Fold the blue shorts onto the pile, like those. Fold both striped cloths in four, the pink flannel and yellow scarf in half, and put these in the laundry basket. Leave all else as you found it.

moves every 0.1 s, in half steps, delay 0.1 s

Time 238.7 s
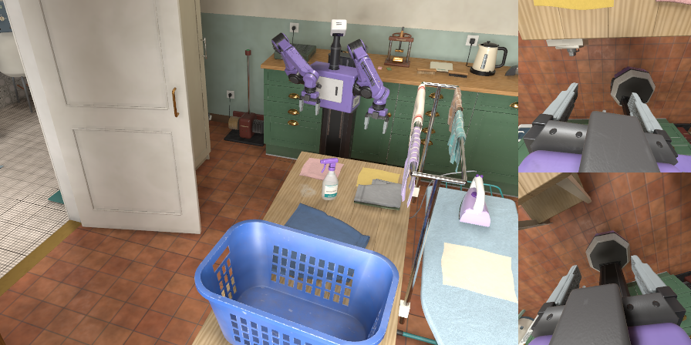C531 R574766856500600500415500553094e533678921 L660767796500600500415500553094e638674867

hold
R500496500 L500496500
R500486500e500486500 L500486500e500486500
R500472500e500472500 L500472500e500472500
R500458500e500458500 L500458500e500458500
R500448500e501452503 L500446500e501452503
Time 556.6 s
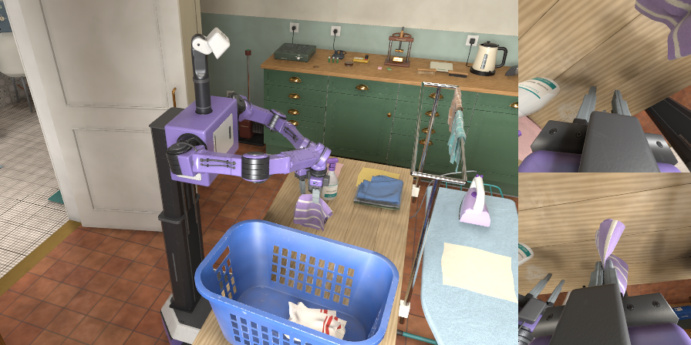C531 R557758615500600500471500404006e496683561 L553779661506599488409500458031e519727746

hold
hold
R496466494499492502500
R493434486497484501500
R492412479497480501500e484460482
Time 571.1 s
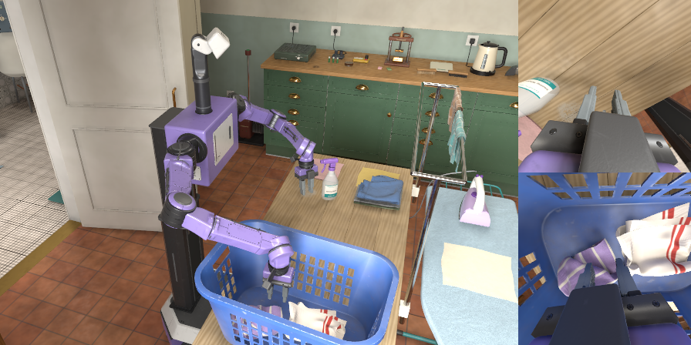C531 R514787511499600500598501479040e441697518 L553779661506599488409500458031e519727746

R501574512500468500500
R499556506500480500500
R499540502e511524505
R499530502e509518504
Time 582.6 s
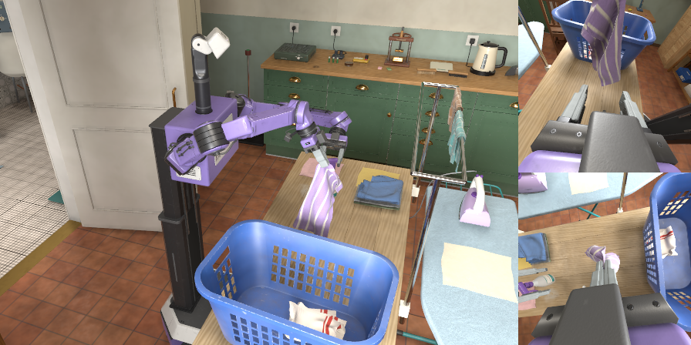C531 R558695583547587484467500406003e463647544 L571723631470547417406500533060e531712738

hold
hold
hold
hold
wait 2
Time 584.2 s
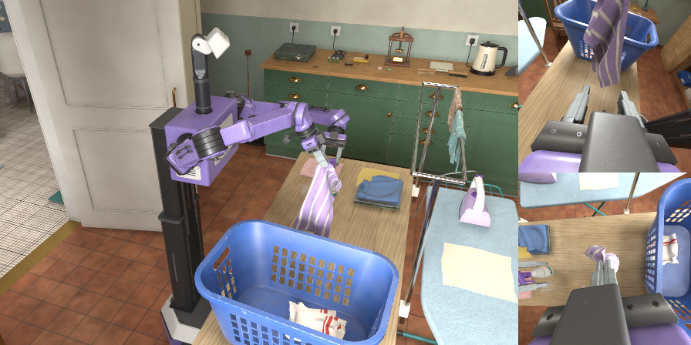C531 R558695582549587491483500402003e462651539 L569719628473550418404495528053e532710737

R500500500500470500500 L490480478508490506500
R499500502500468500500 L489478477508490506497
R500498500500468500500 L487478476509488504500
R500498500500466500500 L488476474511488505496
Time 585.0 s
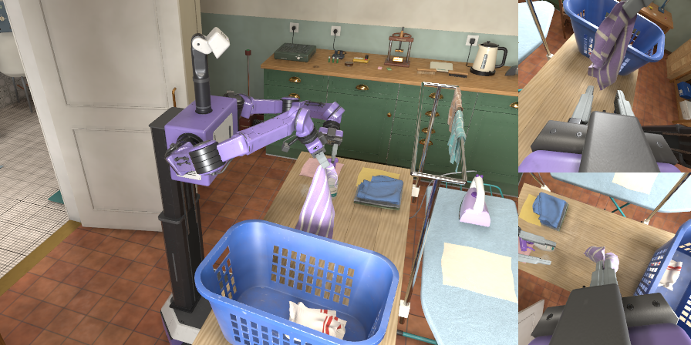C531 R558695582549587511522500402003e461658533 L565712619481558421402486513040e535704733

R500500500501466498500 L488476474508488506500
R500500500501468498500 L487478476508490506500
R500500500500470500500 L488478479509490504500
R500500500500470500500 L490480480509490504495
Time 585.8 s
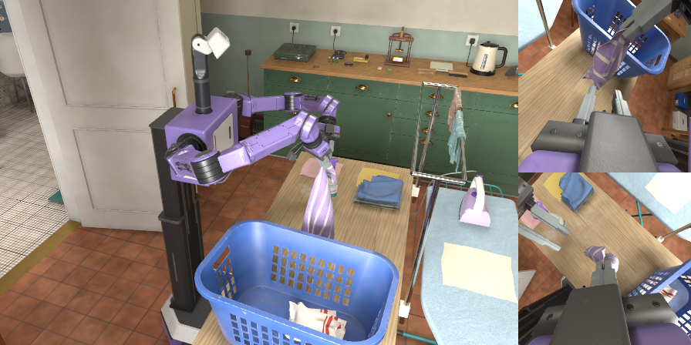C531 R558695582540587530560500420003e462665531 L560704610487566426403477497032e539693726

R497500501500486500500 L493488490
L498496495502498501497
R500500500 L500500500500498500497
hold
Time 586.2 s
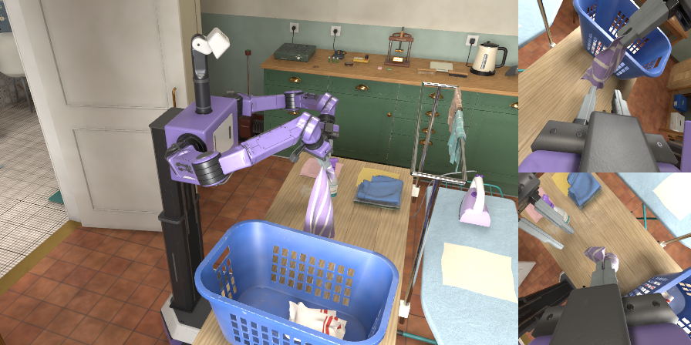C531 R558695582538586532565500424003e463666530 L560702609488567427403477495029e540691724

hold
hold
hold
hold
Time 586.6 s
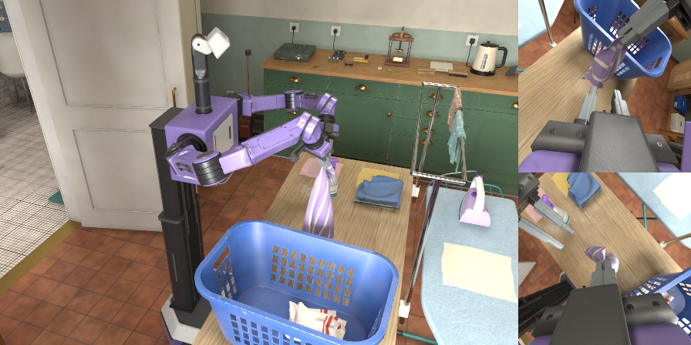C531 R558695582538587532565500424003e463666531 L560702609488567427403477494029e540691724

hold
hold
hold
hold
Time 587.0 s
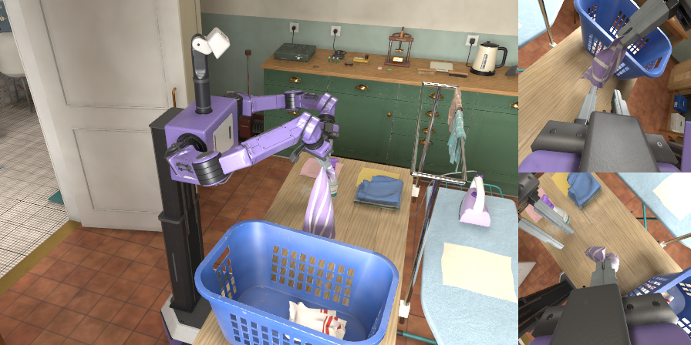C531 R558695582538587532565500424003e463666531 L560702609488567427403477494029e540691724

hold
hold
hold
hold
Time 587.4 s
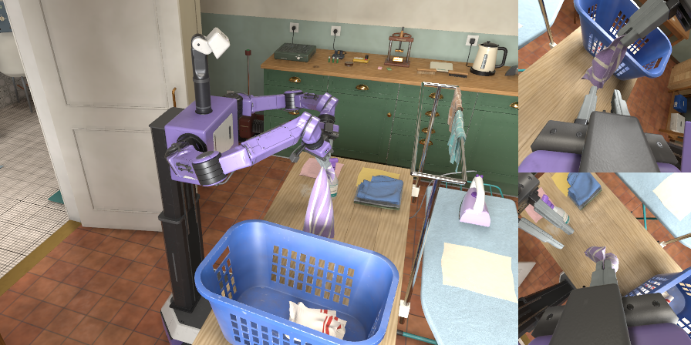C531 R558695582538587532565500424003e463666531 L560702609488567427403477494029e540691724

hold
hold
hold
hold
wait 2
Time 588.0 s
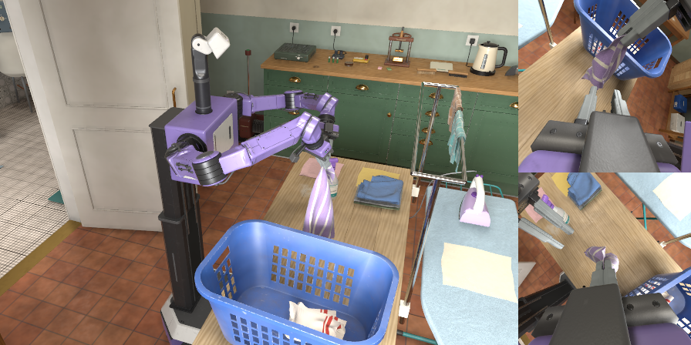C531 R558695582538587532565500424003e463666531 L560702609488567427403477494029e540691724

hold
R527502490498502499500e518506508 L501502527503504495503
R553504480495504496500e534506518 L501504555504506491505
R570508477494506495500e542504524 L503508574506508487500
R571512480492508494500e539502525 L504510577507510485500e482506553
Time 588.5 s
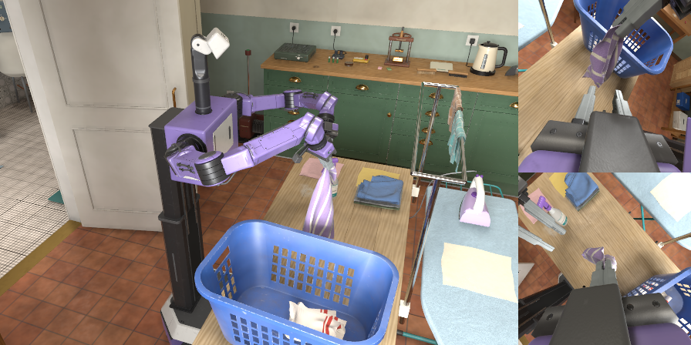C531 R563696580539587531564499423003e466666532 L559703613489568428402480496034e539692728

R566516480492510494500e537502526 L501512569507510485500e481506546
R561520477493510492500e534508522 L498512561507510485504e481506542
R555522477493510492500 L496514551509510486500
R552526478493508492500 L496514542509508486500
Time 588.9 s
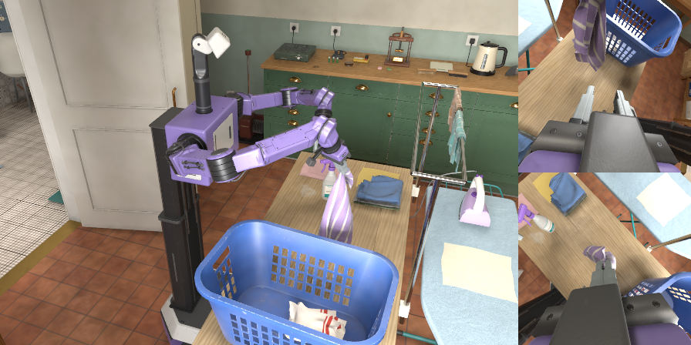C531 R575699577544586525559493420003e473667537 L560705627491572431401489501038e535693738

R550532481493510492500 L495516535509504491500
R550540483493510492500 L497518531507498494500
R548552482493510490500 L494518528508494497500
R545560483493510490500 L495522524507492499503
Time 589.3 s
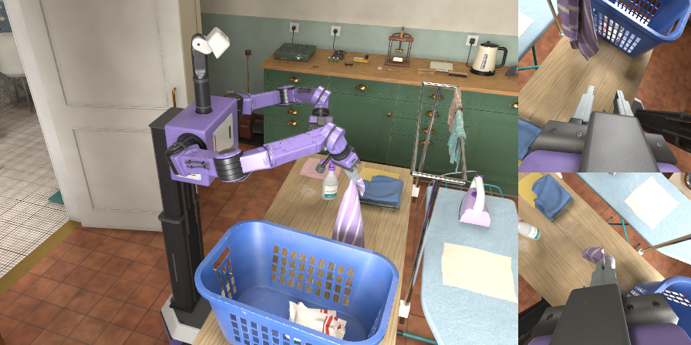C531 R586706573549585517554486417003e479670541 L559708634495576435400496503038e531692744

R538568484493512490500e517530506 L493524519507494499500
R531572490495512491500 L492526516507494499500
R519572493497510492500 L490528513509490500500
R505568498498510495500 L488532512510486502500
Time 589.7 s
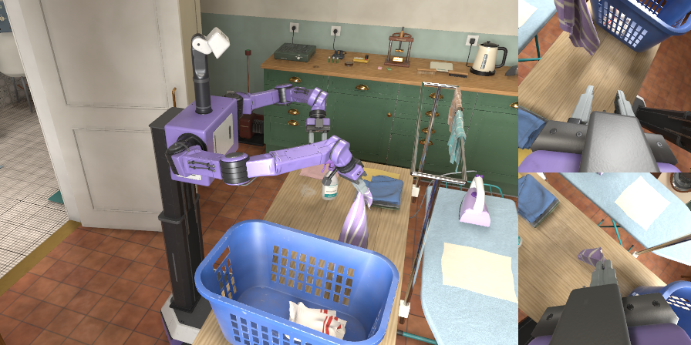C531 R593718570555583511547480414003e482675542 L558713638498579439400497498041e530692747

R487566505501510498500 L487538509511482505500
R473566510504510502500e490516484 L485542509513478506504e498506504
R462566516505508503500e485516480 L483548508513476506500
R456568519505508503500e483514479 L483550508513476506503
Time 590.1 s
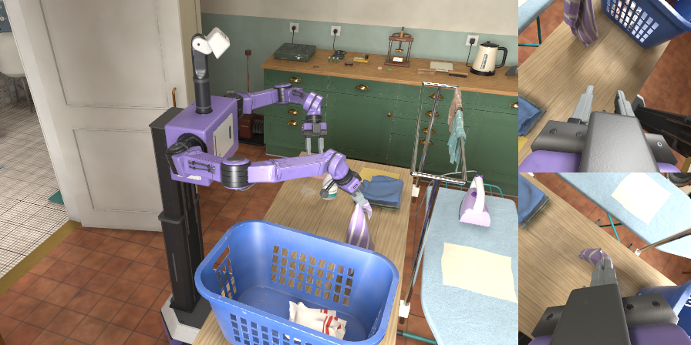C531 R591729571556582508542480411003e481677540 L556719640503583444401495488043e529693748

R451566521505510503500e482508481 L483554508513476506500
R447564524505510504500e482506483 L483554508513476506500
R445562523505510504500e483510484 L483552508512476508500
R448562522503510503500 L483548508512478508500
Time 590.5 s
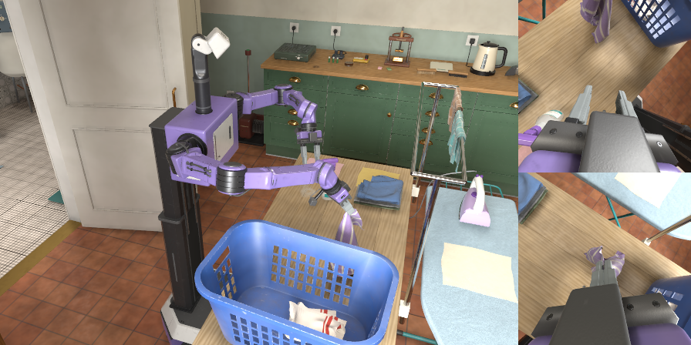C531 R581743575555583507536484408003e477679536 L552730641508588453405492470046e529694748

R451560521504512502500 L486546507513478506503
R451558521504512502500 L486542507511480505500
R448556522505512503500 L486542507511480505500
R445554523505512503500e490516489 L486542507511480505500
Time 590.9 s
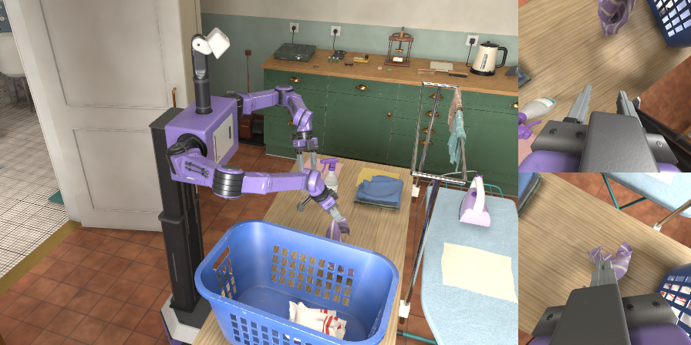C531 R573753579555584505530486405003e475680534 L550738642510591460410491457049e530695747

R445552523505514503500e492522490 L486540507511480505500
R443552522504514502500 L489538506511480505500
R445550523504512502500 L489538506510480507500
R444550525504512502500 L489538506510480507503
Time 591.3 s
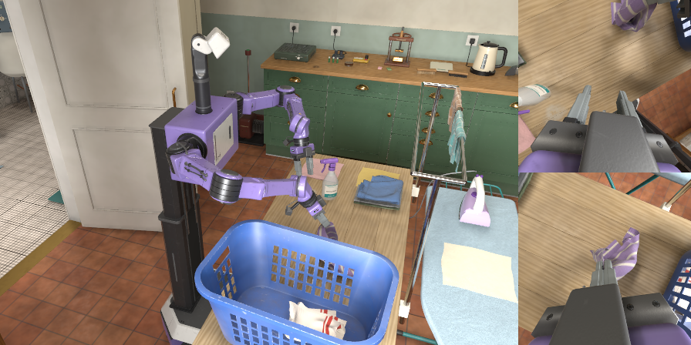C531 R563763583554584503522490403003e474684532 L548746644512594468417492446049e531695745

R447548524504512502500 L488538508511482505500e508514484
R447548524504514502500 L486540507509482504500
R448546522506514501500 L489538506509482504500
R450548523506516501500e499536497 L487538505509482504504
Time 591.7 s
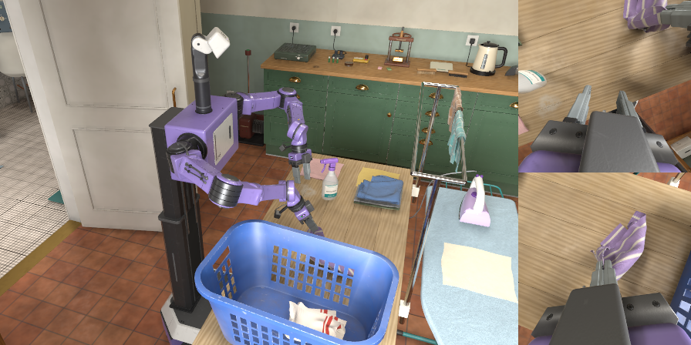C531 R553772588554584501514492401003e473687532 L546753645512596475424493435049e532697742

R450546523506516501500e498538499 L489538506511482505500
R452544524506516501500e498538499 L488538508509482504500
R452542524506516501500 L489536506508482506500
R450542523504516500500 L487536505509482504500
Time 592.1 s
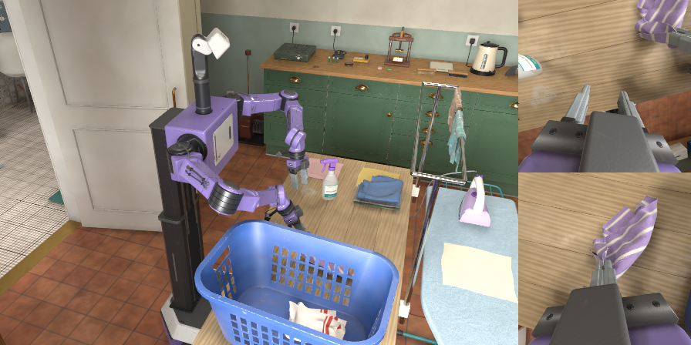C531 R542782593553585499502497400003e473696532 L543761646511598484434495425053e534699738

R450540523504516500500 L489534506509482504500
R450538523504516502500 L489532506509484504503
R450538523503516503500 L490530507508486506500
R449536525503518503500 L491528505507486503500
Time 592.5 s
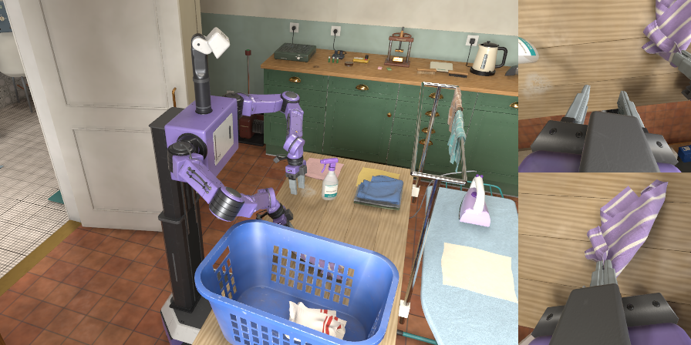C531 R533790597552585495492500400003e474702533 L541767647510599491443498418056e536700735

R449534525502520505500 L491526505507486503500
R450528523500520504500 L492524503505488503500
R466518515 L495514502
L497506501502496501500
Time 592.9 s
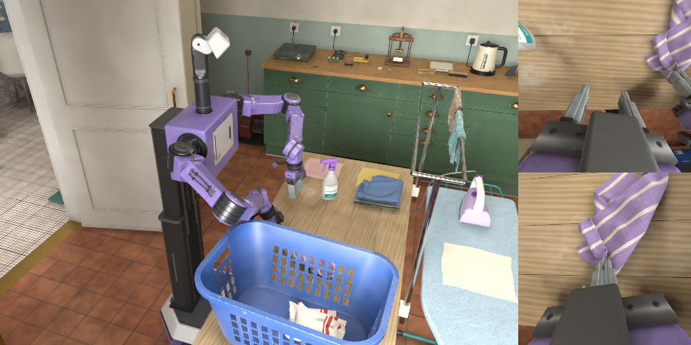C531 R524796601549586490479500402003e476708536 L539772648508600495450500413056e536701732

R497502501
L500500500
hold
R500500500500500500510
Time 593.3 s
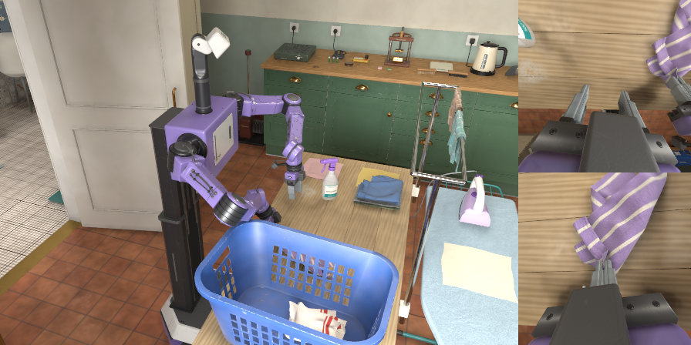C531 R523796602549586489479500402003e476708537 L539773648508600496451500413056e536701732

hold
R499498502500502500518
R501496503
R502492505501498503500
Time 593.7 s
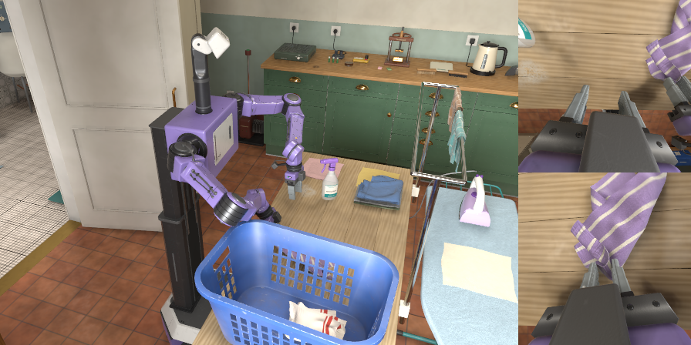C531 R523796602549586489478500402026e476708537 L539773648508600496451500413056e536701732

R506476507502490510500e499480493
R507458508502482519503e499462488
R511446505503476523500
R514444504502472525500
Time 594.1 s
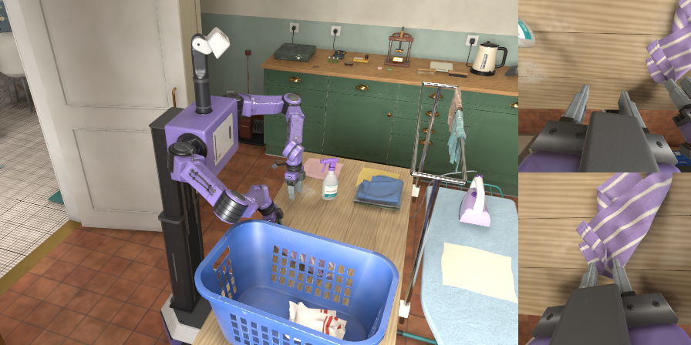C531 R524790603541591494487499401029e476703535 L539773648508600496451500413056e536701732

R518448499500470524500
R521456497500470524500
R526462492498468523500
R531466490499468522500
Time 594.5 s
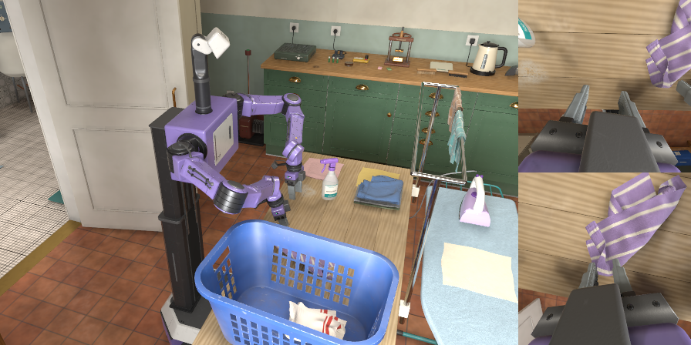C531 R528781603527596501507499400029e477693535 L539773648508600496451500413056e536701732

R536474488499468522500
R536480488499470522500e514492513
R526488492498480514500
R511494496
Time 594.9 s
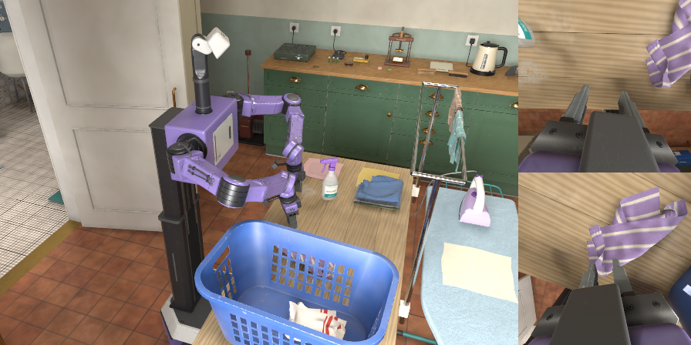C531 R534777601515599504524500403029e479690536 L539773648508600496451500413056e536701732

hold
R498500499500500500500
hold
hold
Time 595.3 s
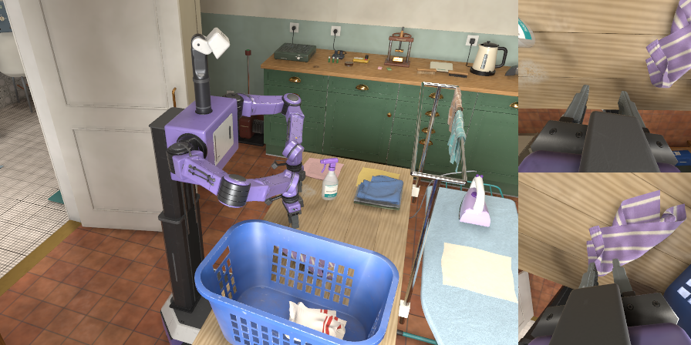C531 R534777600513599504526500404029e479690537 L539773648508600496451500413056e536701732

R506480487503494495503 L496504489500510500500
R511460472506490492500 L492508479501522503500e505514480
R514444460509488486500 L488512468501528503500
R513442458509486486503 L488516464504530502500
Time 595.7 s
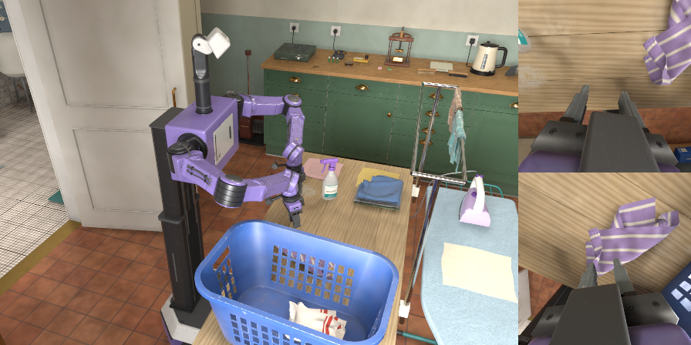C531 R536771596518598507531502405032e474689532 L538774645506600496442500419056e537703729

R517436457509486484500e444490463 L489520462502532501500
R522432457509484484500e442494464 L487524461502534501500
R525426456510484483500e444494470 L486526458501538503500
R525422456510482483505e443494471 L486530454503540503500
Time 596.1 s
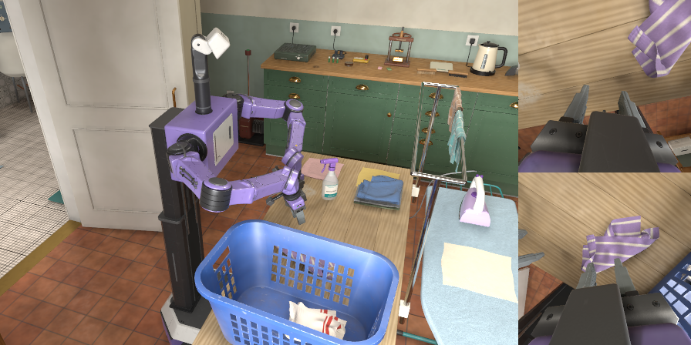C531 R540758588527595516541504409035e463687526 L536778637505600496425501433056e539706721

R526418457511482481500 L486534449503542503500
R531414457512480479500 L487538448502542501500e499532445
R535408461512480479500 L487542443502542501500e495536438
R538404465512480479505 L486546439504542502500e492536432
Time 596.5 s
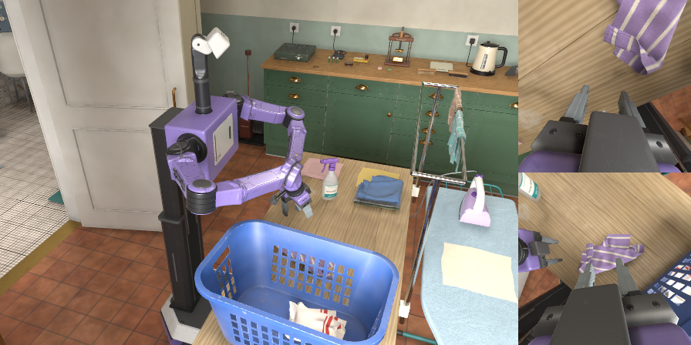C531 R545742580536589527552504415040e454686522 L533785627502600497410501456056e539712711

R540402470512478479500 L486550434504540502500e487536423
R540406470512480479500 L488554435502538501500e482536425
R534416474512480479500 L491554447502534501500e481534441
R529428476511482481503 L494550464502530501500e483526457
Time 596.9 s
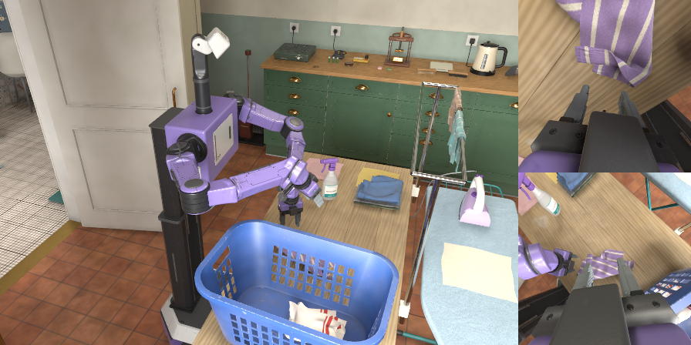C531 R552724575543582538564503423045e451684521 L531795616500600500402500480056e536718697

R522442481509486484500 L499542484500520500500e486524474
R518452484507490490500 L501536494e488520488
R513464486504492491500 L500532500e492518494
R510472487503494493500 L499528502e493514497
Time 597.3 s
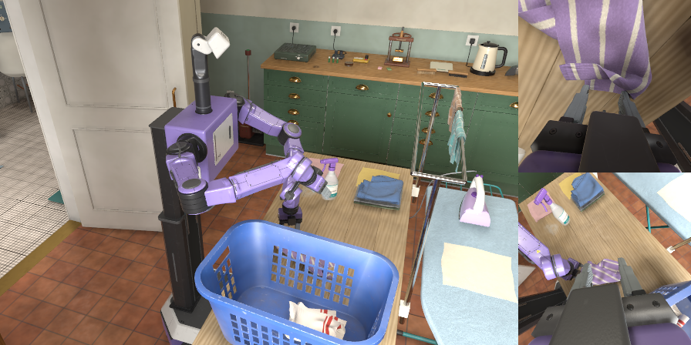C531 R556715571546576546570501429048e451684521 L531803613500600500401500489056e533722693

R505484489503496495500 L500518500e495512497
Le498504499
L500502500
hold
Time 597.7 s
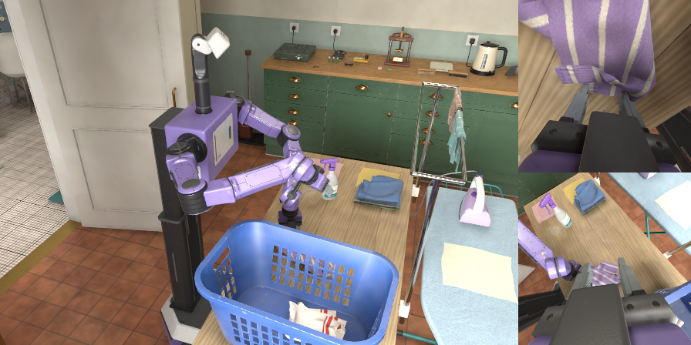C531 R556713570547574548571500430048e451684521 L531805613500600500401500489056e533723693

hold
hold
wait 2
L500502500502500501495
hold
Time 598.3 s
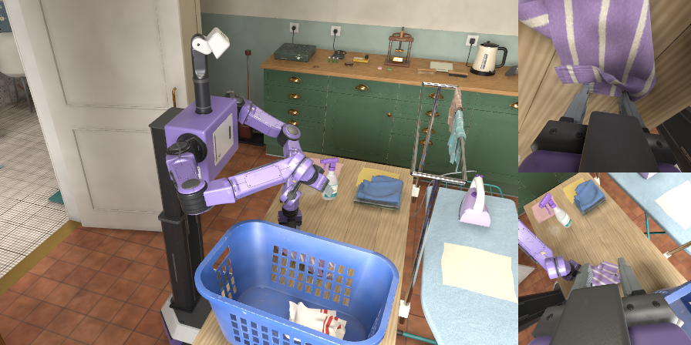C531 R556713570547574548571500430048e451684521 L531805613500600500401500489051e533723693

hold
hold
L500502500500500500496
hold
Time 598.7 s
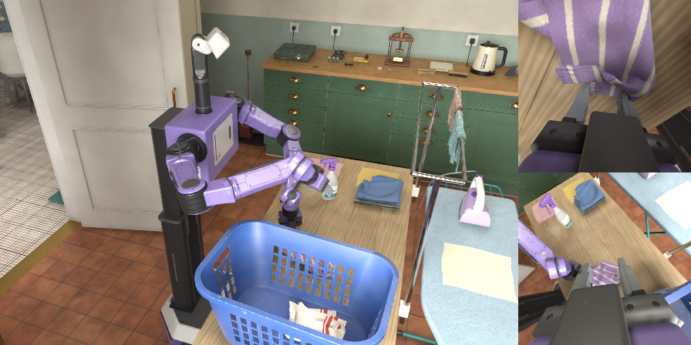C531 R556713570547574548571500430048e451684521 L531805613500600500401500489047e533723693

L499502502500500500494
hold
hold
hold
L500502500500500500496
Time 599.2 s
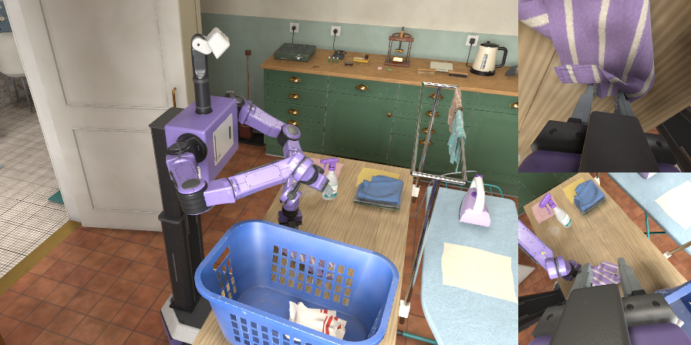C531 R556713570547574548571500430048e451684521 L531805613500600500401500489041e533723693

hold
hold
hold
L500502500500500500492
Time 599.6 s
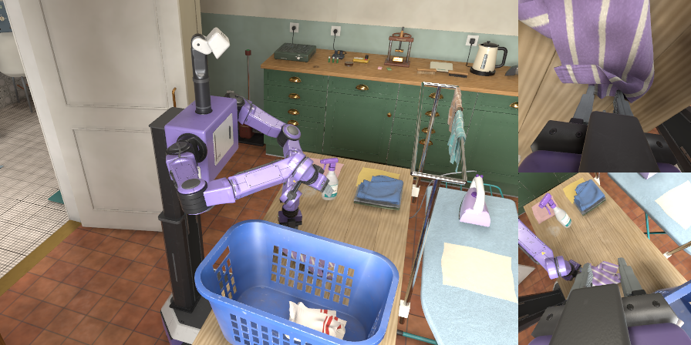C531 R556713570547574548571500430048e451684521 L531805613500600500401500489037e533723693

hold
L500502500500500500503
hold
L500502500500500500492
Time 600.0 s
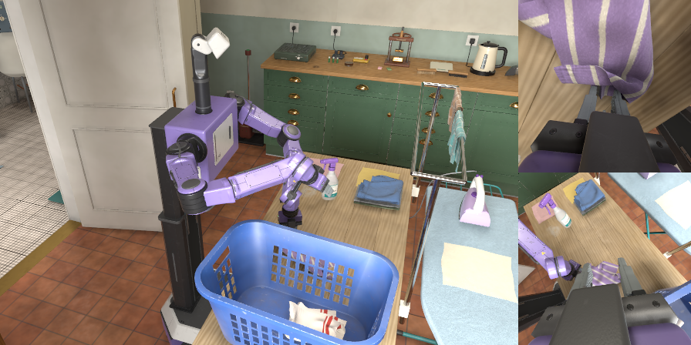C531 R556713570547574548571500430048e451684521 L531805613500600500401500489032e533723693

L498502499500500500490
hold
hold
L500502500500500500490
L500502500500500500490
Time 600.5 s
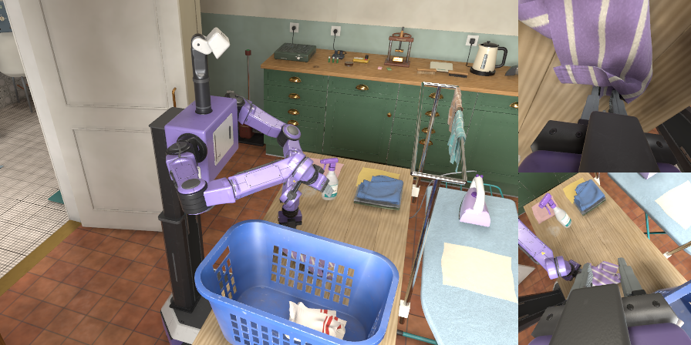C531 R556713570547574548571500430048e451684521 L531805613500600500401500489022e533723693

hold
hold
L499502502500500500494
L499502502500500500494
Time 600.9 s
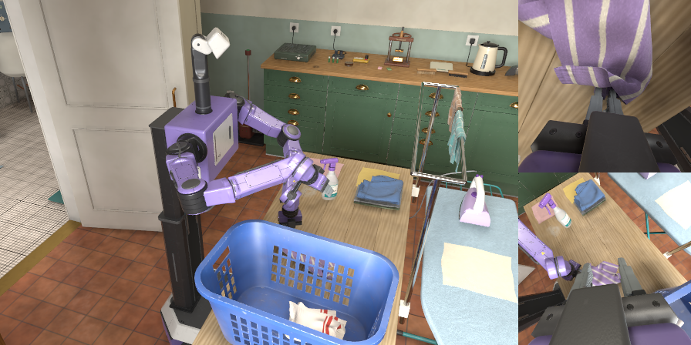C531 R556713570547574548571500430048e451684521 L531805613500600500401500489004e533723693

L499500502502500501495
hold
hold
hold
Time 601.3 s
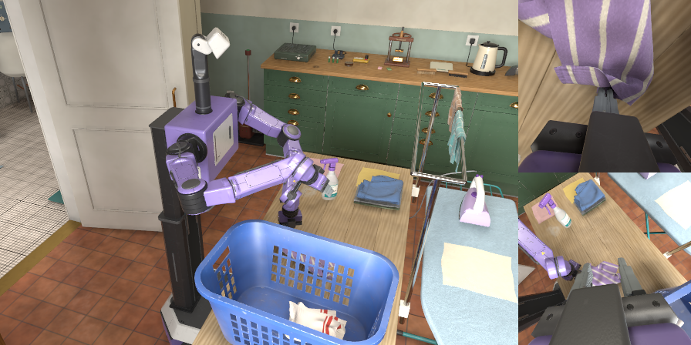C531 R556713570547574548571500430048e451684521 L531805614500600500401500489002e533723693

hold
hold
L502468501
L504436502e516470514
L507412503e520460518
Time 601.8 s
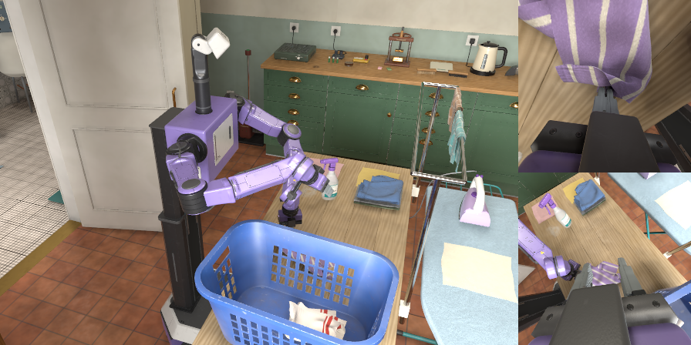C531 R556713570547574548571500430048e451684521 L531802614500600500401500489002e533722693

R499500502 L508410506500500500500e520458518
L510408507e519452515
L513406506e518448513
L515402507e516446512
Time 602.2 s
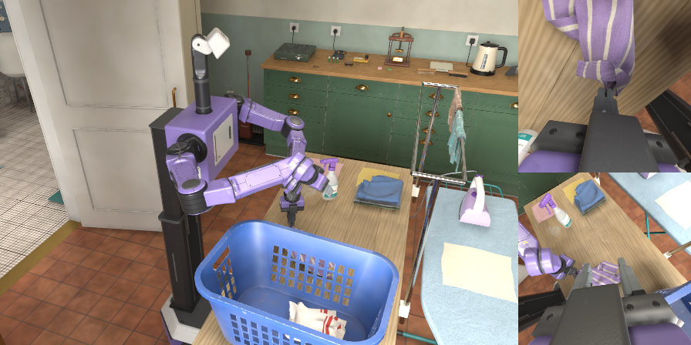C531 R556713570547574548571500430048e451684521 L533782615500600500401500489002e538712697

L516400508e516442509
L518396508e513442510
L523394508e510444511
L526390510e508438510
